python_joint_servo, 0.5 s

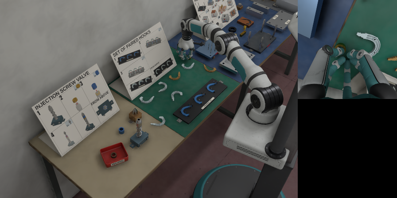R joints 36 73 40 0 67 -90, 656 -436 25, 0 0 -100, 59 80 0, 21, tips 0 -27 147, 12 -5 145, 8 12 146, -9 12 146, -12 -5 145. Torso joints 670. Base. Camera -34 1264 1512, 34 -61 -72, -87 -49 0
arm.servo_j([0.633, 1.281, 0.692, 0.002, 1.169, -1.568])
arm.gripper.move(0.021)
arm.move_thumb(0.000, -0.027, 0.147)
arm.move_index(0.012, -0.005, 0.145)
arm.move_middle(0.008, 0.012, 0.146)
arm.move_ring(-0.009, 0.012, 0.146)
arm.move_little(-0.012, -0.005, 0.145)
torso.move(0.670)
base.move(0.000, 0.000, 0.000)

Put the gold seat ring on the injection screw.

arm.servo_j([0.653, 1.266, 0.690, 0.002, 1.185, -1.589])
arm.gripper.move(0.040)
arm.move_thumb(0.000, -0.029, 0.146)
arm.move_index(0.027, -0.008, 0.147)
arm.move_middle(0.017, 0.023, 0.147)
arm.move_ring(-0.017, 0.023, 0.147)
arm.move_little(-0.028, -0.008, 0.147)
